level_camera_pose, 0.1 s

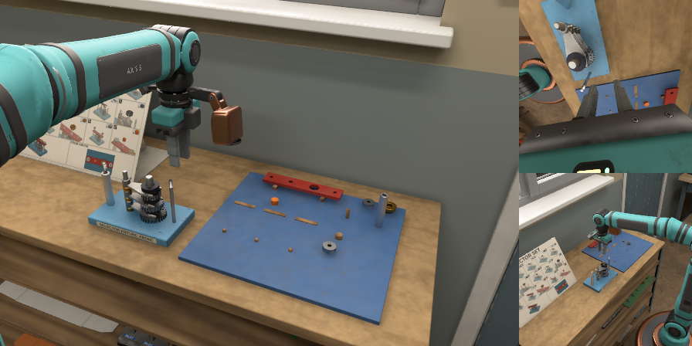R -153 463 815, -1 100 -1, 37 1 93, 29. Base. Camera 619, 1 52 85, 100 -3 0
R462616454499600499537501593029 B500500500

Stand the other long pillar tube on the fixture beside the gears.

R481617452500600499537500593029
